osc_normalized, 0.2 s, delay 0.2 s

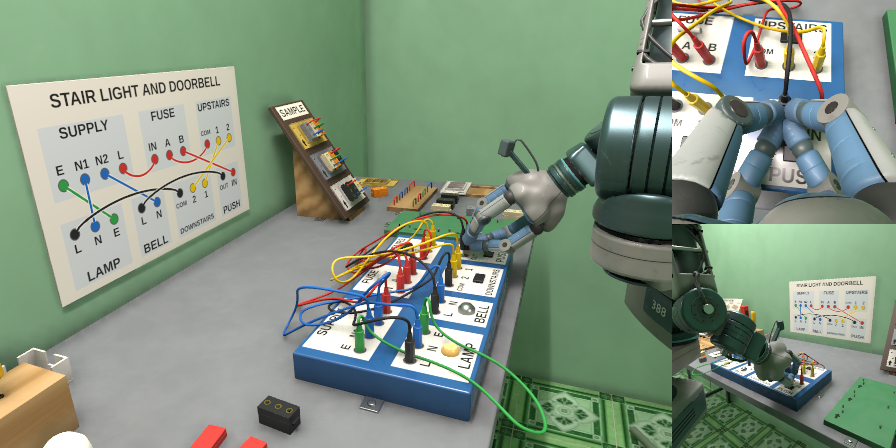R 277 -304 74, 66 -37 -65, -75 -38 -54, 1, tips 0 -12 159, 14 0 159, 0 8 156, -9 0 157. Base. Camera 651 449 396, -16 -93 -33, -98 18 -5

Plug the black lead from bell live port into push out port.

[0.000, 0.003, -0.021, 0.000, 0.000, 0.000, 1.00, 0.000, 0.000, 0.000, 0.000, 0.000, 0.000, 0.000, 0.000, 0.000, 0.000, 0.000, 0.000, 0.000, 0.000, 0.000]
